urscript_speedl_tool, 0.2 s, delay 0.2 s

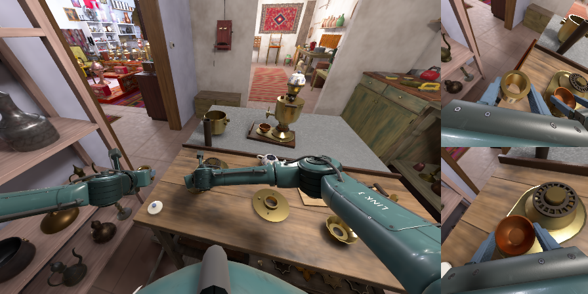R -102 506 425, -25 74 63, 93 0 37, 75. L -285 417 371, -9 61 78, 99 -1 12, 53. Base. Head -2 38. Camera 550, 0 62 79, 100 0 0

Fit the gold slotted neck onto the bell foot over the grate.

speedl(in_tool([0.002, 0.000, 0.001, 0.00, 0.02, 0.00]), a=5) # right
rq_move(58) # right
speedl(in_tool([0.000, 0.000, 0.000, 0.00, 0.00, 0.00]), a=5) # left
rq_move(154) # left
set_base([0.000, 0.000, 0.00])
set_head([0.00, 0.00])
